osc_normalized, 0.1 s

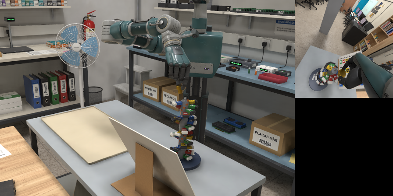R 568 -16 1155, 0 0 -100, 85 52 0, 13, tips 15 28 124, 15 66 125, 7 45 62, -10 43 56, -22 42 51. Base. Camera 1581 106 1457, -92 -22 -33, -24 97 2

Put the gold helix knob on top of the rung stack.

[0.000, 0.000, 0.000, 0.000, 0.000, 0.000, 1.00, 0.000, 0.000, 0.000, 0.000, 0.000, 0.000, 0.000, 0.000, 0.000, 0.000, 0.000, 0.000, 0.000, 0.000, 0.000, 0.000, 0.000, 0.000]
